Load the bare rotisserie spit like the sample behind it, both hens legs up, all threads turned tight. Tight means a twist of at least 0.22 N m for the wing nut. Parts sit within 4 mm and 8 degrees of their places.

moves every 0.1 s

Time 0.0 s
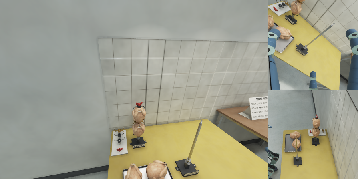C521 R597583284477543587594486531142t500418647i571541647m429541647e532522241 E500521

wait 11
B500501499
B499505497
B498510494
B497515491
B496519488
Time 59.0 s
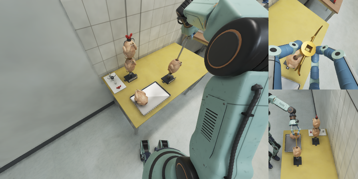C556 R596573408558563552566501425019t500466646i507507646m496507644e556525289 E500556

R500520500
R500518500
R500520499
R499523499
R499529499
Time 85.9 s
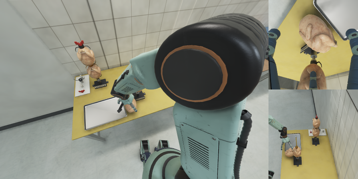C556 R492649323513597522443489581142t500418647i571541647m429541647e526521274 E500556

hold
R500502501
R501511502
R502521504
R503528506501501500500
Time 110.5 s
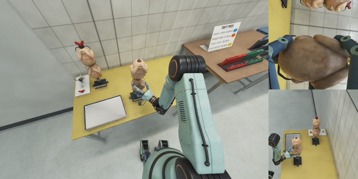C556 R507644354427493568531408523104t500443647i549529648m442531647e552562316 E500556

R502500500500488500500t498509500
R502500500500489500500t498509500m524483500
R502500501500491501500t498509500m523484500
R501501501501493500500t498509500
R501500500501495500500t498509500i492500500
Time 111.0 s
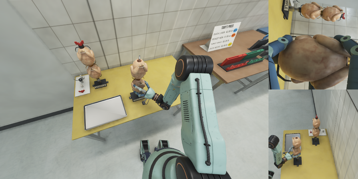C556 R507644354416492554526408528104t500443647i549529648m442531647e559562316 E500556

R501500500t498509500m522484500
Rt498509500
Rt498509500
Rt498509500m523484500
Rt499507500i494499500m517488501
Rt500502500i498500500m506496501
Rt500499500i501501500m499501500
Rt500497500i503502500m497501500
Rt500495500i504503500m497502500
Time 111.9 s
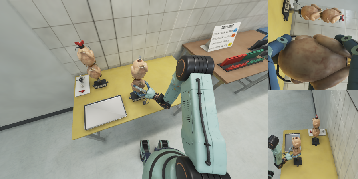C556 R507644354415492552526408529110t500440647i551530648m439532647e559562316 E500556

Rt500479499i518510499m489508500
Rt500479500i519511499
Rt500486500i515508499m494506500
Rt500495500m499502500
Rm501501500
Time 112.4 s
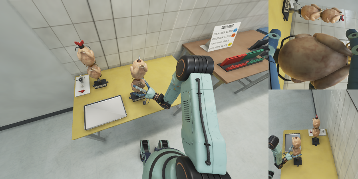C556 R507644354415492552526408528142t500419647i571541647m428541647e559562316 E500556

hold
hold
hold
hold
hold
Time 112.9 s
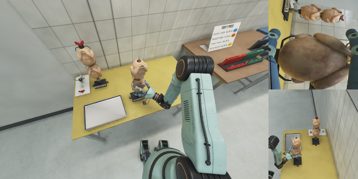C556 R507644354415492552526408528142t500418647i571541647m429541647e559562316 E500556

hold
hold
hold
hold
R502500499
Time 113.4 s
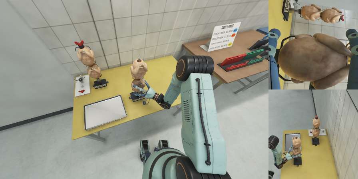C556 R507644354415492552526408528142t500418647i571541647m429541647e559562316 E500556

R505501497
R510501494
R517501490
R524502485
R528503483
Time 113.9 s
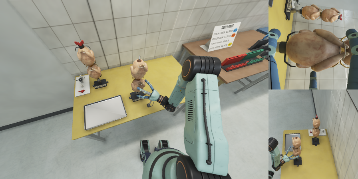C556 R515645349415492552526408528142t500418647i571541647m429541647e566563316 E500556

R527502484
R522502486
R513501491
hold
hold
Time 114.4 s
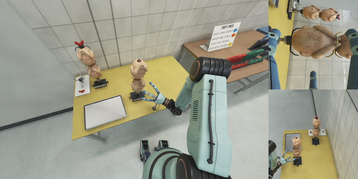C556 R524646344415492552526408529142t500418647i571541647m429541647e575564315 E500556

hold
R510495495499500500500t500506500i495497500m505497500
R522489490499500501500t500512500i490494500m510494500
R534484484499500501500m509495499
R540480480499500501500t500509499i492495499m508495499
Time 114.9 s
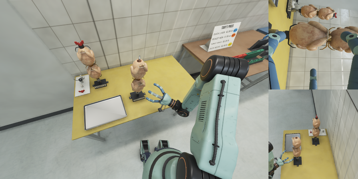C556 R533641339415492552527408530127t500429647i562536647m438536647e582559310 E500556

R543478478t500506499i492495499m509495499
R543479479501499500500t500505500i491495500m510494500
R536482483t500506500i490494500m510494500
R526487487501500499500t500507500i490494500m511494500
R513493493501500499500t500508500i490494500m510494500
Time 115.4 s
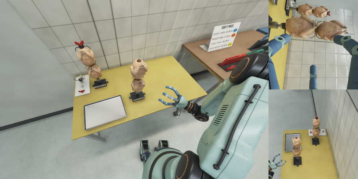C556 R553631329415493552526408529099t500438647i548528647m452528647e597549298 E500556

Rt500508500i490494500m510494500
Rt500508500i490494500m510494500
Rt500508500i490494500m510494500
Rt500508500i490494500m509495500
Rt500511500i495497500m504498500 B500501500
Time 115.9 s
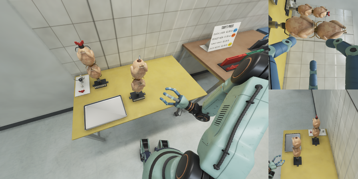C556 R554631329415493552526408529069t500451647i534520647m467519647e598549297 E500556

Rt500512500i496498500m503498500 B499503499
R500500500t500508500m501500500 B498505499
Rt500506498i489494497m511494497 B497507499
Rt500504500i499499500m501499500 B496510498
Rt500507499i493496498m507496498 B495512497
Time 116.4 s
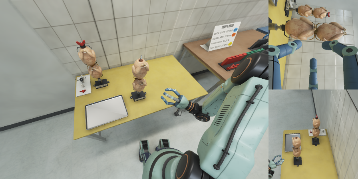C556 R554631329415492552526408529049t500464646i526515646m473515646e598549297 E500556

Rt500502501i504502501m496502501 B495514497
B494516497
Ri505503501 B494518497
Rt500499500 B493519496
B492521495
